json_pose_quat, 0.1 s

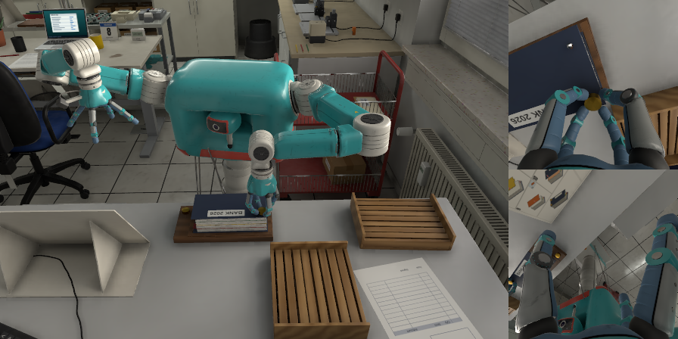R 357 -302 1063, -1 2 -100, -98 -19 1, 126, tips 0 -72 124, 96 0 109, 0 72 124, -96 0 109. L 397 171 848, 1 0 -100, -59 81 0, 26, tips 0 21 123, 18 0 123, 0 -19 123, -20 0 124. Base. Camera 1230 325 1583, -80 -17 -57, -19 98 -2
{"right": {"position": [0.357, -0.302, 1.063], "rotation": [0.003, -0.770, 0.638, 0.010], "gripper": 0.126, "thumb": [0.000, -0.072, 0.124], "index": [0.096, 0.000, 0.109], "middle": [0.000, 0.072, 0.124], "ring": [-0.096, 0.000, 0.109]}, "left": {"position": [0.397, 0.171, 0.848], "rotation": [0.003, -0.311, 0.950, -0.001], "gripper": 0.026, "thumb": [0.000, 0.021, 0.123], "index": [0.018, 0.000, 0.123], "middle": [0.000, -0.019, 0.123], "ring": [-0.020, 0.000, 0.124]}, "base": [0.000, 0.000, 0.000]}

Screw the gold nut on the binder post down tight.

{"right": {"index": [0.096, 0.000, 0.108], "ring": [-0.095, 0.000, 0.109]}, "left": {"position": [0.397, 0.171, 0.850], "rotation": [0.003, -0.508, 0.862, 0.000], "gripper": 0.037, "thumb": [0.000, 0.025, 0.123], "index": [0.026, 0.000, 0.122], "middle": [0.000, -0.026, 0.122], "ring": [-0.026, 0.000, 0.123]}}
